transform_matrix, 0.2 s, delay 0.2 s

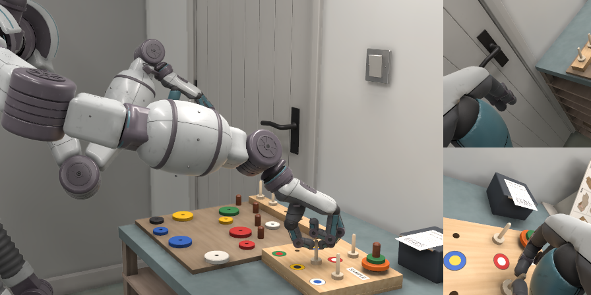R 861 -475 63, 6 -2 -100, 98 -18 7, 0, tips 24 45 133, 28 71 135, 9 56 79. L 561 217 207, 0 0 -100, -100 0 0, 119, tips 21 13 152, 30 -130 154, 6 -130 154. Base. Camera 634 -1710 571, 2 97 -22, 100 -2 0
right matrix: 0.177 0.982 0.063 0.861 0.984 -0.176 -0.019 -0.475 -0.008 0.065 -0.998 0.063; gripper: 0.000; thumb: 0.024 0.045 0.133; index: 0.028 0.071 0.135; middle: 0.009 0.056 0.079
left matrix: 0.002 -1.000 0.004 0.561 -1.000 -0.002 0.002 0.217 -0.002 -0.004 -1.000 0.207; gripper: 0.119; thumb: 0.021 0.013 0.152; index: 0.030 -0.130 0.154; middle: 0.006 -0.130 0.154
base: 0.000 0.000 0.000

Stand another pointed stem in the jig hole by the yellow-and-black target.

right gripper: 0.007; thumb: 0.024 0.039 0.133; index: 0.027 0.077 0.135; middle: 0.009 0.055 0.084
